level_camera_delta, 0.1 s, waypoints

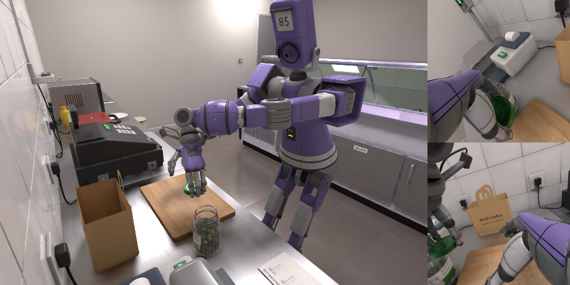R -106 443 816, 16 64 -75, -97 -6 -25, 96, tips 15 -13 123, 21 106 124, 4 107 125, -12 107 121. L -78 427 673, 0 100 0, -28 0 96, 62, tips 15 -7 125, 21 -83 125, 4 -87 126, -13 -82 122. Camera 589, -1 38 93, 100 2 0

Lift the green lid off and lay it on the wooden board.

R491493534505504503500t500499500i500500500m500501500r500500500 L494514512500504500485t500479498i499511499m500507499r501503499
